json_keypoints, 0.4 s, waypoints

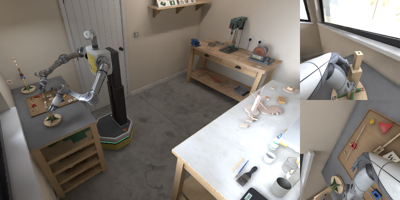R 659 -168 1027, 9 99 -7, 49 -10 -86, 26, tips 15 21 122, 17 80 124, 6 47 80, -11 43 71. L 684 197 1006, 58 -27 -77, -41 -91 2, 24, tips 15 -30 134, 26 -70 135, 7 -71 135, -11 -46 60. Base. Camera 750 1804 2081, -50 -63 -59, -78 62 0
{"right": {"points": [649.2, -287.2, 1035.4, 647.9, -165.6, 1047.1, 670.9, -170.3, 1007.0], "thumb": [14.9, 21.0, 121.8], "index": [16.6, 80.2, 123.7], "middle": [6.3, 47.1, 80.1], "ring": [-10.6, 43.4, 71.2]}, "left": {"points": [614.7, 230.3, 1097.9, 675.3, 177.3, 1006.2, 693.4, 217.7, 1005.6], "thumb": [15.2, -30.2, 134.0], "index": [25.5, -70.5, 135.4], "middle": [6.9, -70.8, 135.1], "ring": [-10.7, -46.2, 60.1]}, "base": [0.0, 0.0, 0.000]}

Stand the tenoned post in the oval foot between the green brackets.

{"right": {"points": [649.2, -287.4, 1035.5, 647.9, -165.8, 1047.3, 670.9, -170.5, 1007.1], "thumb": [15.0, 20.7, 121.8], "index": [16.4, 80.2, 123.8], "middle": [6.3, 47.1, 80.2], "ring": [-10.6, 43.6, 70.9]}, "left": {"points": [615.1, 230.4, 1094.5, 678.9, 184.0, 1002.9, 690.9, 211.0, 1002.4], "thumb": [16.2, -58.1, 124.0], "index": [23.6, -56.0, 130.4], "middle": [6.0, -57.1, 129.2], "ring": [-10.6, -45.4, 60.7]}, "base": [0.1, 0.0, 0.000]}
